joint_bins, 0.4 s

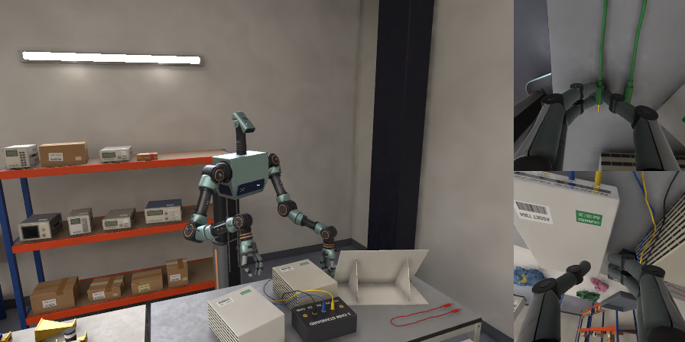R joints 2 31 118 22 -95 -78, 492 -371 229, 39 -12 -91, 3 99 -12, 24, tips 0 -21 145, 12 20 146, -12 20 146. L joints 25 -5 56 -5 -81 160, 544 188 18, 0 0 -100, 92 -38 0, 5, tips 0 11 144, 12 -11 146, -12 -12 146. Torso joints 916. Base. Camera 1367 -1266 939, -67 71 -19, 73 68 -2

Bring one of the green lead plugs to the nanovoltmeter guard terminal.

128 128 128 128 128 128 48 128 128 128 128 128 128 128 128 128 124 127 150 127 110 127 0 128 128 128 128 128 128 128 128 128 128 128 128 128
